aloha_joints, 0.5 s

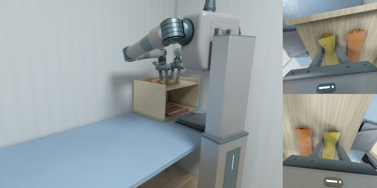R joints 74 47 -83 95 87 -81 -56, 620 -262 293, -4 17 -98, -98 -22 1, 52. L joints 74 6 -85 87 73 -81 3, 589 -132 293, 5 -20 -98, 97 22 0, 51. Torso joints 944. Base. Camera -729 902 563, 83 -51 -22, -52 -86 1
[1.286, 0.099, -1.479, 1.520, 1.267, -1.405, 0.058, 0.40, 1.297, 0.820, -1.448, 1.658, 1.522, -1.411, -0.977, 0.41, 0.944, 0.000, 0.000, 0.000]

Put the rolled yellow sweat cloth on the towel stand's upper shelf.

[1.293, 0.097, -1.474, 1.526, 1.274, -1.414, 0.064, 0.51, 1.312, 0.825, -1.460, 1.667, 1.535, -1.410, -0.972, 0.52, 0.945, 0.000, 0.000, 0.000]
